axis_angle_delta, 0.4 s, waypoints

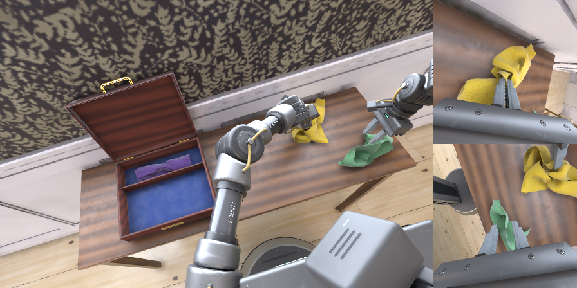R 419 -364 141, 0 24 -97, 100 -9 -2, 30. L 603 -246 48, 27 -50 -82, -8 -86 50, 3. Base. Camera 128 145 883, 51 -1 -86, -26 -95 -15

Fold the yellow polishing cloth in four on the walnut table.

right position: 0.0 0.0 0.0
left position: 0.0 0.0 0.1; gripper: 0.0
